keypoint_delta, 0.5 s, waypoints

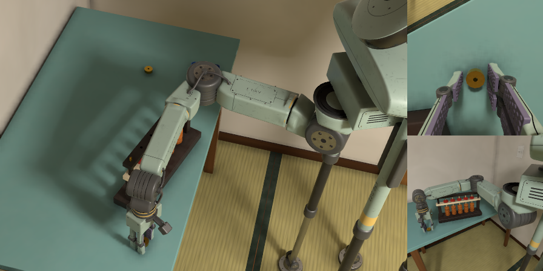R -54 1539 958, 0 100 0, -61 0 -79, 37. Base. Camera 2300, 5 75 66, 100 -7 0

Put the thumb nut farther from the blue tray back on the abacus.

R500499500490500487510500512
